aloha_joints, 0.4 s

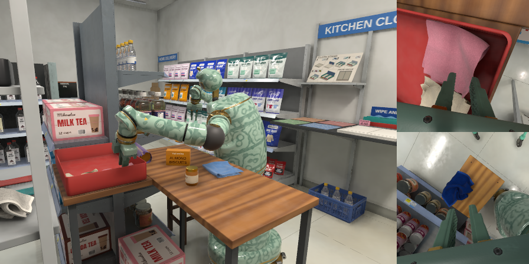R joints 141 94 -85 138 -139 156 69, 360 -396 111, 7 -11 -99, -100 -2 -7, 21. L joints 115 93 -81 88 143 -105 72, 501 544 64, 29 -31 -90, -61 67 -43, 24. Torso joints 110. Base. Camera 116 1373 374, 11 -97 -20, -99 -12 2
[2.009, 1.626, -1.406, 1.537, 2.487, -1.838, 1.254, 0.22, 2.467, 1.635, -1.483, 2.416, -2.425, 2.721, 1.205, 0.19, 0.110, 0.000, 0.000, 0.000]

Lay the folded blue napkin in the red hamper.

[2.052, 1.607, -1.307, 1.577, 2.543, -2.051, 1.375, 0.28, 2.467, 1.635, -1.482, 2.416, -2.425, 2.721, 1.205, 0.19, 0.110, 0.000, 0.000, 0.000]
